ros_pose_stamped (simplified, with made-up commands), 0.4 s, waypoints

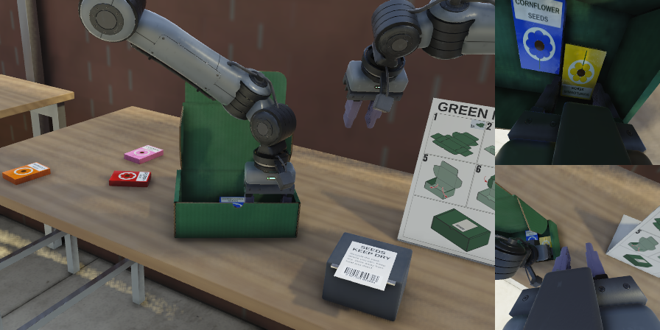R 274 22 246, 45 24 -86, 47 -88 0, 32. L 213 171 19, 0 0 -100, 45 -89 0, 62. Base. Camera -655 -110 525, 86 33 -39, 37 -93 5
right_pose: {position: {x: 0.2738, y: 0.0217, z: 0.2460}, orientation: {x: -0.936, y: -0.234, z: -0.256, w: 0.063}}
right_gripper: {position: 0.0316}
left_pose: {position: {x: 0.2129, y: 0.1707, z: 0.0192}, orientation: {x: 0.973, y: 0.232, z: 0.001, w: 0.000}}
left_gripper: {position: 0.0624}
base: {forward: 0.0000, left: 0.0000, turn_left: 0.000}

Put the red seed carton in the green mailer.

right_pose: {position: {x: 0.2739, y: 0.0217, z: 0.2460}, orientation: {x: -0.936, y: -0.234, z: -0.256, w: 0.063}}
left_pose: {position: {x: 0.2113, y: 0.1700, z: 0.0402}, orientation: {x: 0.973, y: 0.233, z: 0.002, w: 0.000}}
left_gripper: {position: 0.0649}
